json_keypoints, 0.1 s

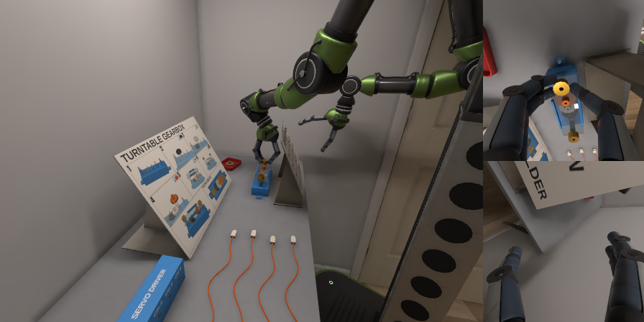R 357 -147 172, 68 19 -71, 68 18 71, 126, tips 0 -75 146, 12 74 147, -12 74 147. L 465 40 84, 0 0 -100, -97 -23 0, 19, tips 0 17 145, 12 -18 147, -12 -18 147. Base. Camera -22 749 443, 61 -69 -39, -75 -66 1
{"right": {"points": [275.2, -169.0, 256.6, 306.9, -159.8, 120.1, 406.9, -133.3, 223.2], "thumb": [0.0, -74.9, 145.6], "index": [11.5, 73.6, 146.7], "middle": [-11.5, 73.7, 146.7]}, "left": {"points": [465.3, 39.9, 203.5, 446.2, 35.3, 83.6, 483.7, 44.3, 83.5], "thumb": [0.0, 17.4, 144.8], "index": [11.5, -18.3, 146.5], "middle": [-11.5, -18.5, 146.5]}, "base": [0.0, 0.0, 0.000]}

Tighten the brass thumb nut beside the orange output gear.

{"right": {"points": [275.2, -168.7, 256.6, 307.0, -159.6, 120.1, 407.0, -133.1, 223.3], "thumb": [0.0, -74.8, 145.6]}, "left": {"points": [466.2, 39.4, 203.9, 450.4, 22.1, 84.0, 481.4, 56.4, 83.8], "thumb": [0.0, 22.4, 144.8], "index": [11.5, -23.3, 146.5], "middle": [-11.5, -22.5, 146.5]}, "base": [0.0, -0.2, 0.000]}
